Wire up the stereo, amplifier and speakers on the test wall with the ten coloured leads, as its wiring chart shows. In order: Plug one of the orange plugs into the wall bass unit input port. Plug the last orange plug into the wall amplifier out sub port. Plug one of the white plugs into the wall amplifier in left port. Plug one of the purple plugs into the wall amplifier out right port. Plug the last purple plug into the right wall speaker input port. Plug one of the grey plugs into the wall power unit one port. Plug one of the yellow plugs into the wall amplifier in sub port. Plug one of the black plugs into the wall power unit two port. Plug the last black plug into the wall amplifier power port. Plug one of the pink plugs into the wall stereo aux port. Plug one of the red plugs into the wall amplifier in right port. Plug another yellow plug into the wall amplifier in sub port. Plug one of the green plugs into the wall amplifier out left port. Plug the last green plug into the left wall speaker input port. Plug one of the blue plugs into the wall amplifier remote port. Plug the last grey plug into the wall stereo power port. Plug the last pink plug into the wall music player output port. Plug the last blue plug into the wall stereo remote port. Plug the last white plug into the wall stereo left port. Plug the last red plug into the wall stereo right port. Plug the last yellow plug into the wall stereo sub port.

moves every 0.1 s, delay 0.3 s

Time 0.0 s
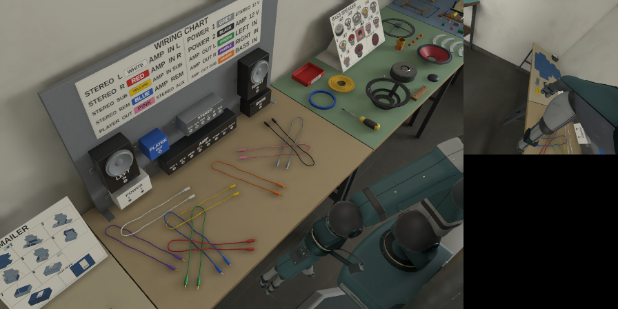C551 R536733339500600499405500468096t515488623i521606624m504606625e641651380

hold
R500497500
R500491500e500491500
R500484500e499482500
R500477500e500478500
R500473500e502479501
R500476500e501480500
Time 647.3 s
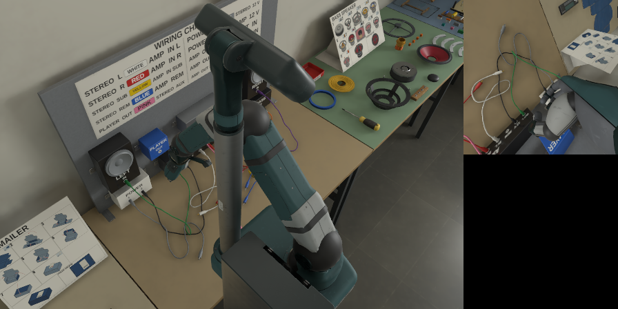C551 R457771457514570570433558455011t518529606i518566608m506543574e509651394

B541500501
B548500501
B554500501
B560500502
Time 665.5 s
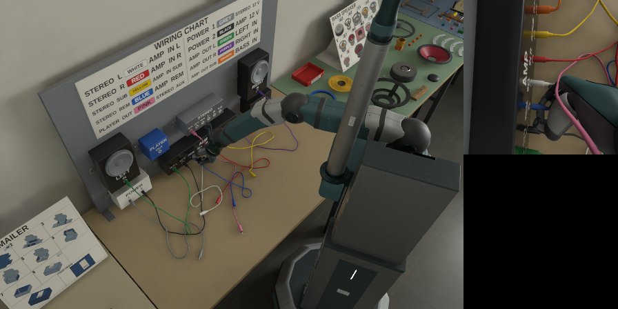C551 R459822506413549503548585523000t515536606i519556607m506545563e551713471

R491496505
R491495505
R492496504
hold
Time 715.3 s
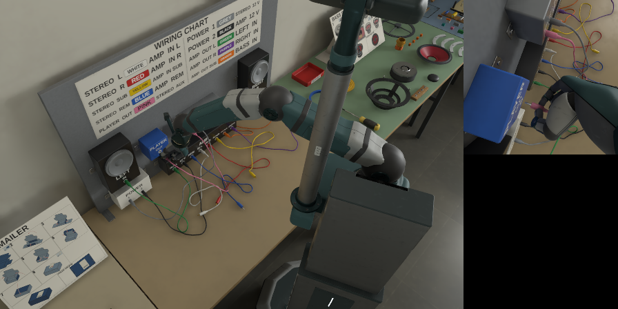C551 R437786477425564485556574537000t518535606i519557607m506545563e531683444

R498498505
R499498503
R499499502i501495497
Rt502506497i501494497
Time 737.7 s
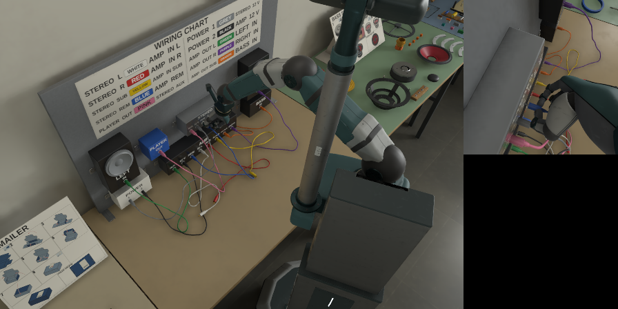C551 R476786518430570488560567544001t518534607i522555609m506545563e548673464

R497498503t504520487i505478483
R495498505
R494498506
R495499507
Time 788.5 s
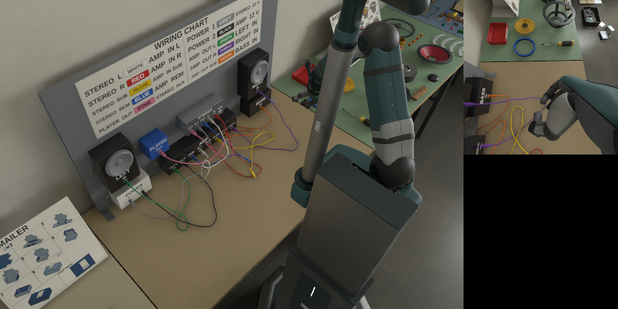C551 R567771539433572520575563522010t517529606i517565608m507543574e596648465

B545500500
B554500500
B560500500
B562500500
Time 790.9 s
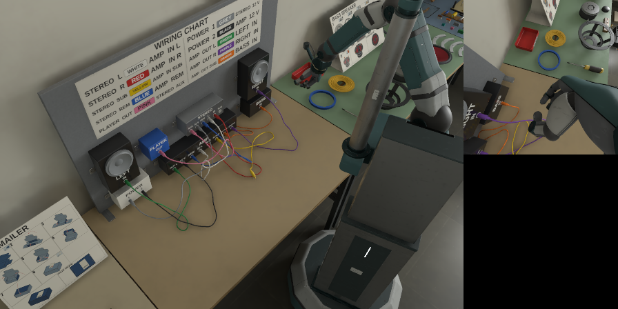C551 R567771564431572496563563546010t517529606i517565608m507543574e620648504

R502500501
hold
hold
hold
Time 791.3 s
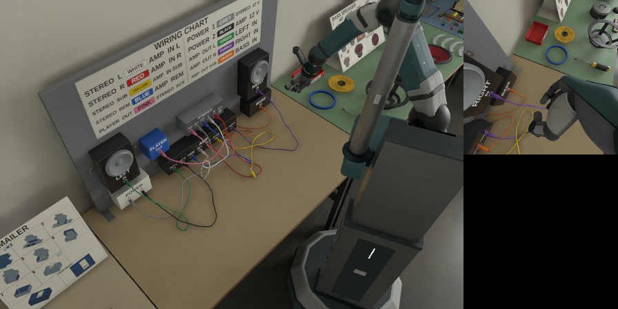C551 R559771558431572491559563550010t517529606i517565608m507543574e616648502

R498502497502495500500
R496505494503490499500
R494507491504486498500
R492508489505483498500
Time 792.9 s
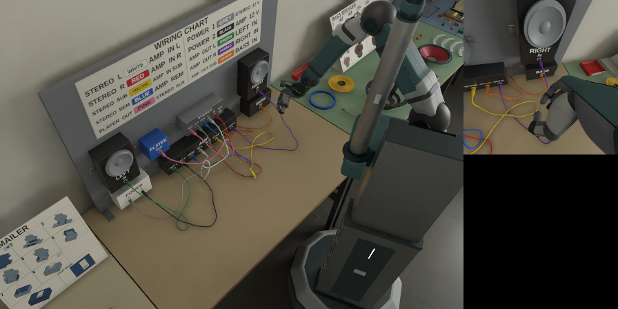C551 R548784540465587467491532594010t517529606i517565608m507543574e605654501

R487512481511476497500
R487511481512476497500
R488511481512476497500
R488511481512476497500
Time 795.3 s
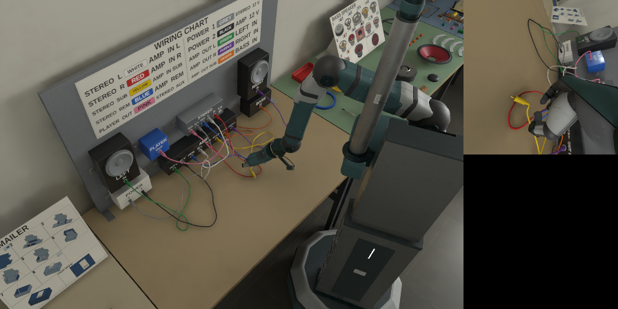C551 R522821499487588545404500472010t517529606i517565608m507543574e573687482

R500501499
hold
hold
hold
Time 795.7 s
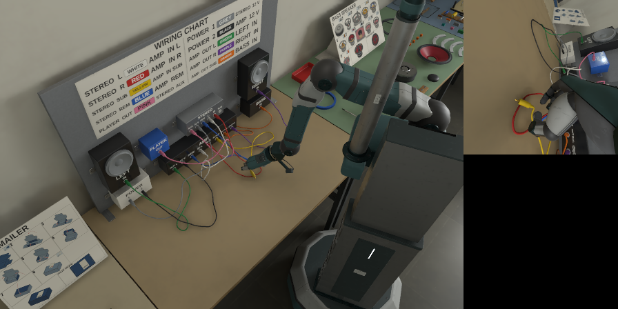C551 R522824498487588545404500472010t517529606i517565608m507543574e573689481

R500503499503497501500
R500506498506494503500
R500509497508493503500
R500511497508492503500
R499512498507494503500
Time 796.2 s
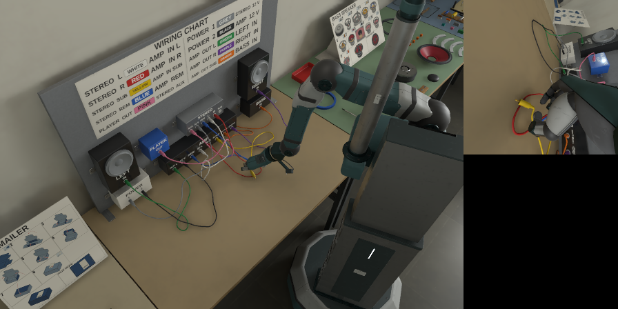C551 R522824498485587546405500470010t517529606i517565608m507543574e572690481

R500514499504496502500
R500513499
R500510499
R501505499500500500500
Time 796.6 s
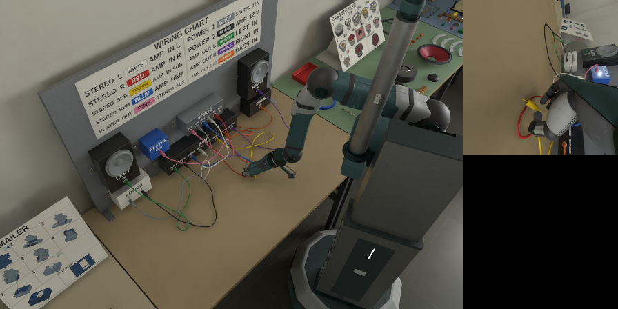C551 R521829497476581554408500460010t517529606i517565608m507543574e570697480

R500501500
R500500500
Rt500504500i500495500
hold
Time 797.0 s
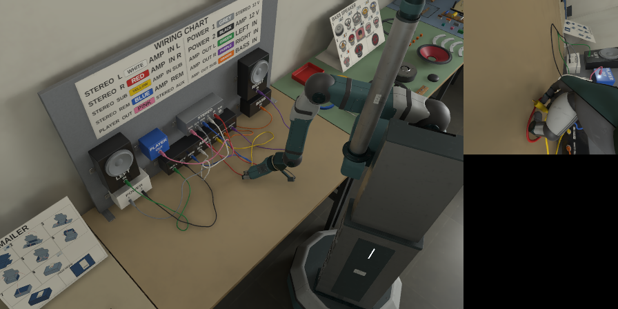C551 R521833497475580555409500459010t517529606i517565608m507543574e570701480

Rt500504500i501495500
Ri501495500
Rt500502500i501495500
Rt500498500i500495500
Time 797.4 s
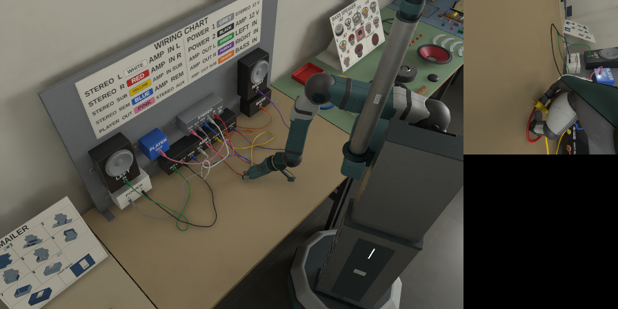C551 R521833497475580555409500459006t517531606i518562608m507543574e570701480

Rt500499500i500499500
Rt500501499i500498499m500500499
R500500501498501499500t500503499m500500498
R500500501495504498500m500500497
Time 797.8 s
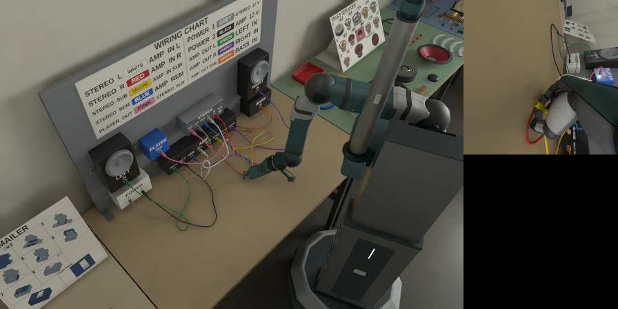C551 R521833497475580555409500459002t517533607i519557608m507543574e570701480

R500500501492507497500i500498499
R500500500491508497500m500500498
R500499500491508497500
R500499500491508497500i500497499
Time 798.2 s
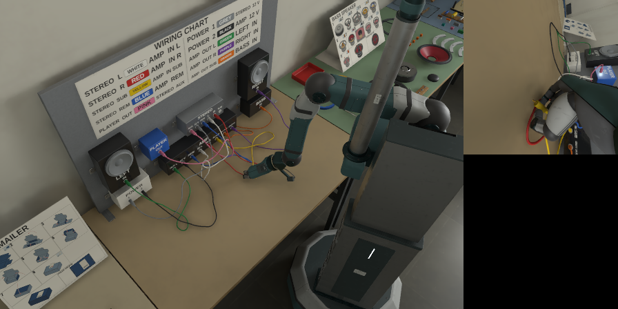C551 R521833497478582553408500461001t517534606i518557608m507543572e570700481

R500500500491509497500
R500500500491509498500
R500500500491510498500
R500500500491510498500
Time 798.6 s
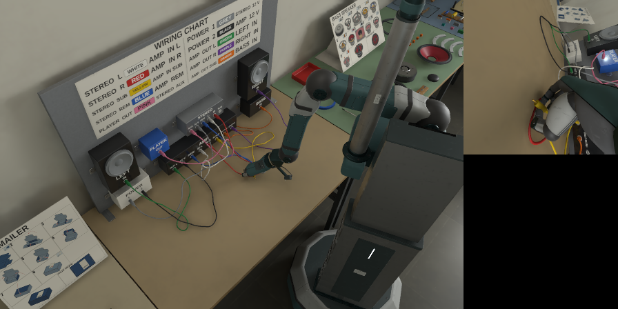C551 R521834497488590543404500473001t517534606i518556608m507543570e570698481

R500499500491511499500
R500499500491512500500
R501500501491512500500
R501500501491512500500
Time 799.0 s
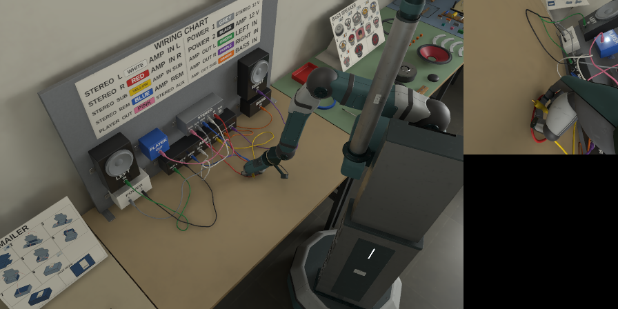C551 R522834496496595531401500488001t517534606i518556608m507543570e571697482

R501500500491512500500
R500500500491513501500
R500500500491513501500
R501500500491513502500
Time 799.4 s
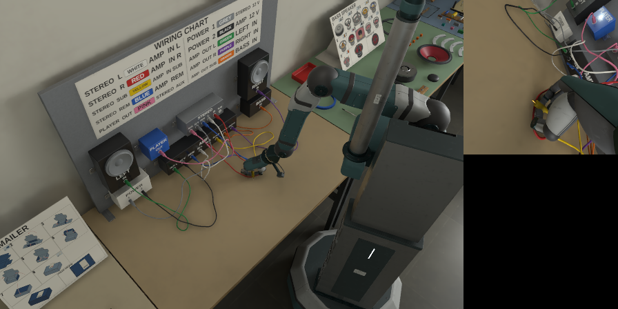C551 R522834496501598517400500506001t517534606i518556608m507543570e571696483

R501500500491513503500
R501500500491513503500
R501500501491513503500t500502500m500501499
R501500501492513504500i500498499
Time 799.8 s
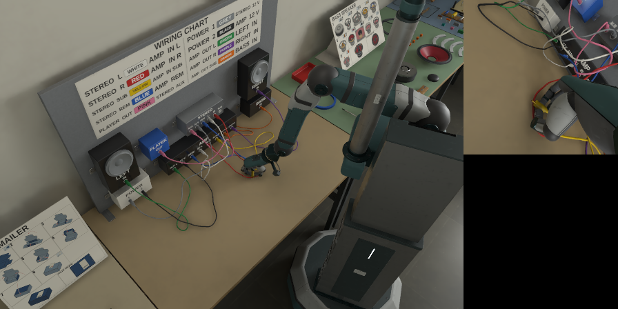C551 R522834496501600503403500525001t517534606i519556608m507543570e572696484

R501501500492512504500
R501501500492512504500
R501500500492512505500
R500500500492512506500
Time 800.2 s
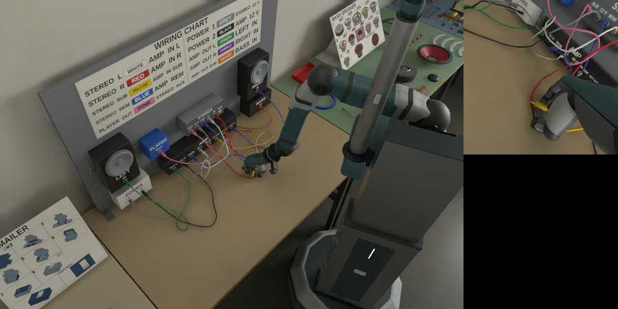C551 R522834495495599490410500544000t517535606i519555608m507544569e572697485

R500500500493511506500
R501500500493510506500
R501500500493510506500
R501500500493510506500
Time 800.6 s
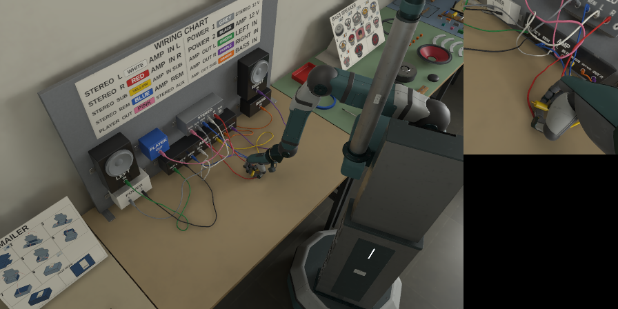C551 R522834495485597479420500560000t517535606i519554607m507544569e572698486

R501501500494509507500
R500501500494509507500
R500500500494508507500
R501500500494508508500
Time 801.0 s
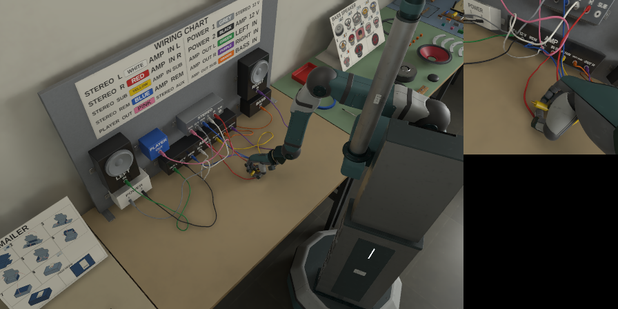C551 R521834494472592473430501572000t517535606i519554607m507544569e572700486

R501500500496506506500
R500500500498503503500
hold
hold
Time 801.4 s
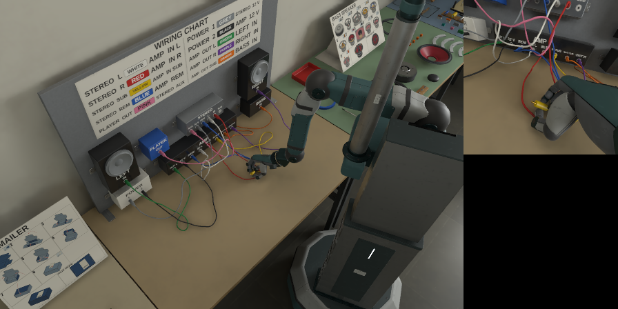C551 R521834494459586469440500580000t517536606i519554607m507544569e571703487

Rt500502499i500498499
Rt501505498i501496498
R500498500t501508496i501493496m500500498
R500495500m500500497
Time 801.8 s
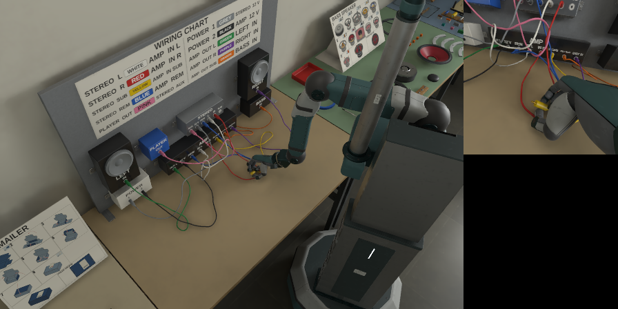C551 R521834494456584468442500581000t517536606i519554607m507544569e571704487

R501492500t501506497i501494497m500500497
R501490500t501506498m500500497
R500487500
R500484500i501494497m500501498
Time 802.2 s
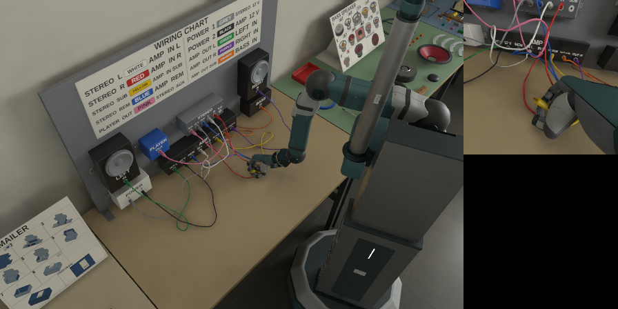C551 R521833494456584468442500581000t518539605i520550606m507544566e571703487

R500483499t501507497
R500484499
R500487499t501509496i501493496
R500491500t501510495i500491495
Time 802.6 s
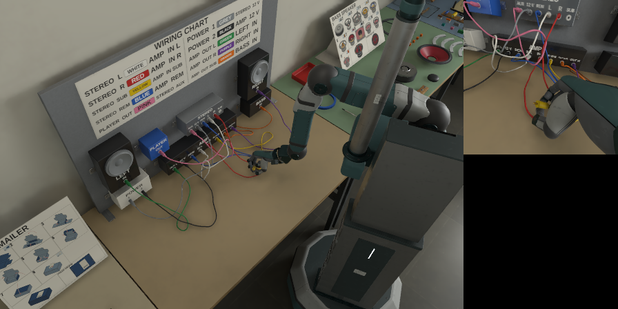C551 R521826495456584468442500582000t518539605i520550606m507545563e572697487

Rt501511494i501490494
Rt502511494
R500500499i502490493
R500500500i502491494
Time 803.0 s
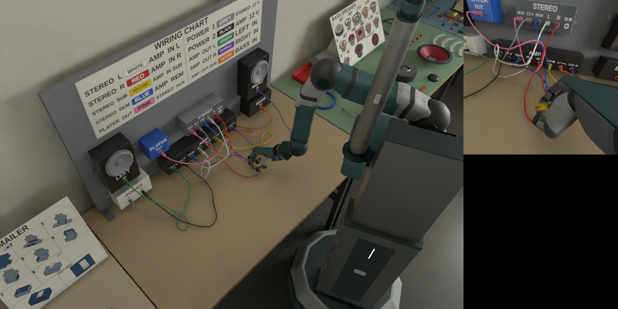C551 R521822494456584468442500581000t517540606i520550607m507545563e573692486

Ri501492494
Rt501503497i501500498m500500502
Rt500493500i499511500m499499505
Rt500487501i499516501m499498509
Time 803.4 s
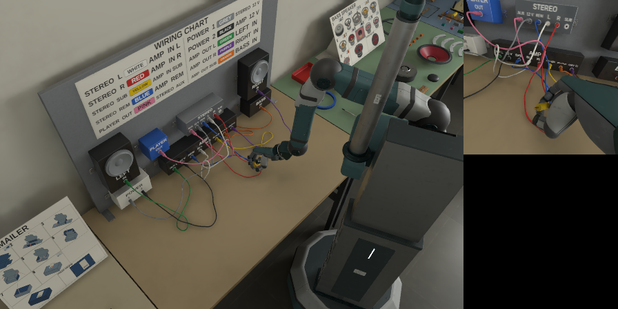C551 R521822494456584468442500581000t517540606i519550607m507545563e573692486

Rm500499507
Rt500493501i499507501m500500506
Rt500498500i499502500
Ri499500500
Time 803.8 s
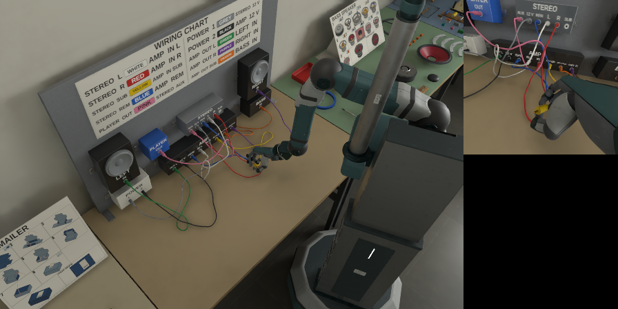C551 R521822494456584468442500581006t517532606i519562607m506543570e573692486

hold
Rt500501500i499499500
hold
hold
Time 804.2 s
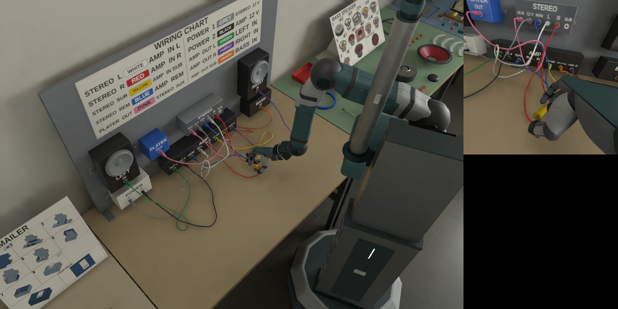C551 R521822494456584468442500581012t518528607i518566608m506544574e573692486

Rt500498500i500503500
Rt498486503i498514501
Rt497485508i498517507
Rt497485508
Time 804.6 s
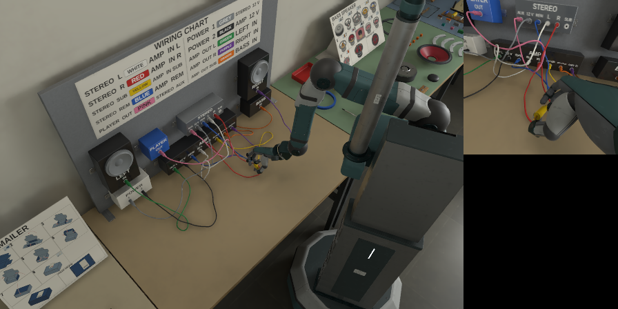C551 R521822494456584468442500581011t518528607i517565608m506544574e573692486

Ri499507506
Ri500503503
hold
Rt501499500
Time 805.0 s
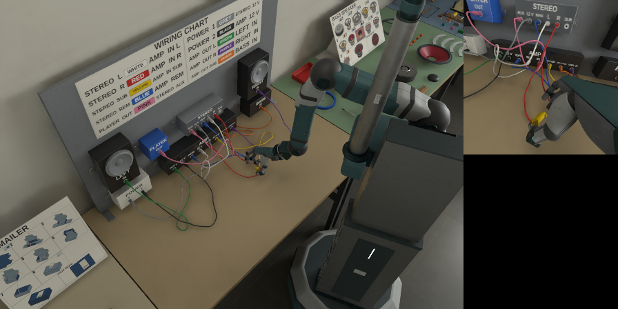C551 R521822494456584468442500581036t515512615i515582614m506544574e573692486

hold
hold
hold
hold
